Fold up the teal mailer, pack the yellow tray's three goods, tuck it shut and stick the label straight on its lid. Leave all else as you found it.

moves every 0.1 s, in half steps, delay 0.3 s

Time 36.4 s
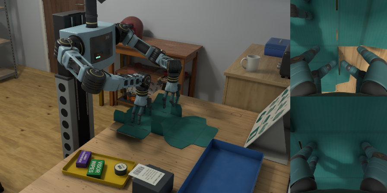C525 R500695609501600500549500587104t519440631i519560631m481560631r481440631e446623558 L540682626500600500550500587083t519550631i519450631m481490626r481510626e522638699

Rr500501500 L478504510491500482500
L462508517484500468500
L450514525477500459500
Rm500499500 L444522528479500461500
Rt500502501 L441528530484500475500
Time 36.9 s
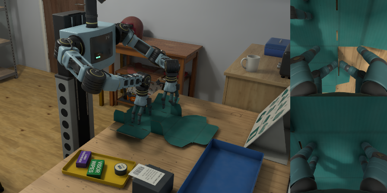C525 R500695609501600500549500587104t519440631i519560631m481560631r481440631e446623558 L539682627506600497550499587083t519550631i519450631m481493625r481507624e521639701

Rr500501501 L446534528496500497500
L452540525508500520500
R496516499i500498500 L461546521518500534500
R496512497t500502501 L470554517523500541500
R496492499 L479558512523500539500
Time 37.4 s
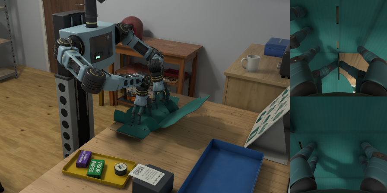C525 R500695609501600500549500587104t519440631i519560631m481560631r481440631e446623558 L529685632525596485549500587083t519550631i519450631m481494624r481507624e519644715

R494456501i500498501 L488554508517500530500
R488414500r500501500 L495542503511500518500
R478380498498500498500t500499499i500500501r500500499e489440473
R455384481496500491500i500501500m500501500r500499499 L493514503503500505500
R427414447491500484500
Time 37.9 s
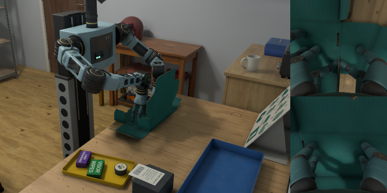C525 R499691609500600500550500587101t519442632i519559631m481560631r481441632e446623558 L523694635503600498549500587083t519550631i519450631m481493624r481507624e517647712

R403458422488500479500t500499500r500499500 L495514503
R392498414488500479500
R409528432491500484500m500499500
R440546460
R471544482
